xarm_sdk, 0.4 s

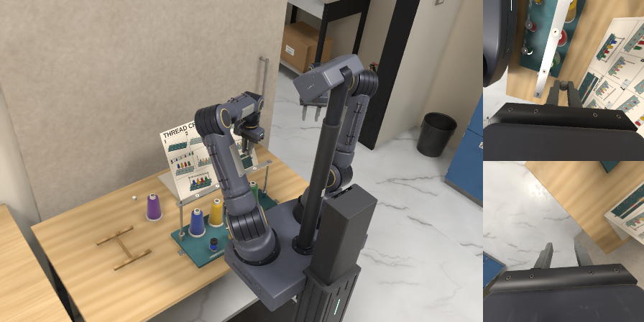R 388 -411 281, 0 0 -100, 64 77 0, 43. L 379 -60 265, 0 0 -100, 97 26 0, 15. Base. Camera -703 925 1436, 57 -51 -64, -62 -78 7
right.set_servo_cartesian([387.6, -411.1, 281.2, -179.7, 0.1, 140.0])
right.set_gripper_position(329)
left.set_servo_cartesian([379.0, -60.2, 265.0, -180.0, -0.1, 104.8])
left.set_gripper_position(116)
base.move(0.0, 0.0, 0.0)

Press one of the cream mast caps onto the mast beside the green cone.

right.set_servo_cartesian([387.5, -411.4, 281.1, -179.8, 0.0, 140.0])
left.set_servo_cartesian([337.7, -128.2, 265.7, -179.9, 0.1, 104.8])
left.set_gripper_position(3)
base.move(0.1, 0.0, 0.0)
